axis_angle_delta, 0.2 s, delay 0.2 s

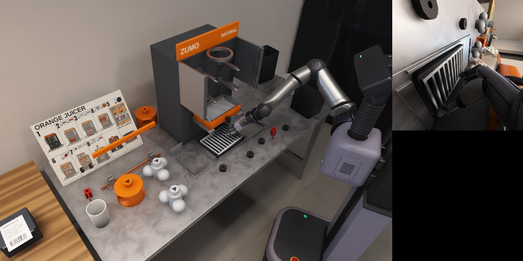R 558 -99 784, 59 -28 -76, 37 93 -6, 57, tips 13 -8 104, 13 86 105, 5 37 62, -8 34 55. Base. Camera 245 953 1775, 33 -66 -68, -90 -44 0

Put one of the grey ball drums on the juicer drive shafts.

position: -1.4 5.6 0.8; rotation: 0.60 0.35 -0.72 10.4; thumb: 0.0 0.0 0.0; index: 0.0 0.0 0.0; middle: 0.0 0.0 0.0; ring: 0.0 0.0 0.1
base: 0.0 0.0 0.0
